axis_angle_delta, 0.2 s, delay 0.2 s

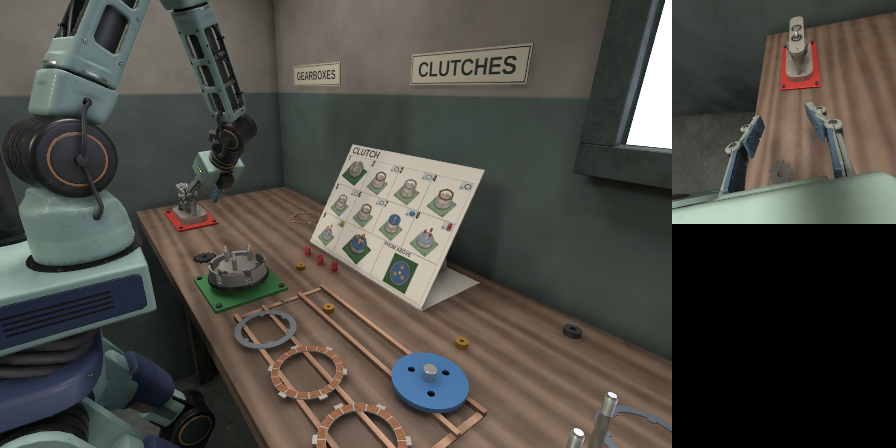R 285 338 136, -17 71 -68, 97 23 0, 73. Base. Camera 64 -641 417, 52 78 -35, 83 -56 0

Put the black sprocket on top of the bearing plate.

position: -0.8 -9.2 -4.4; rotation: -0.06 0.02 1.00 6.4
base: 0.0 0.0 0.0
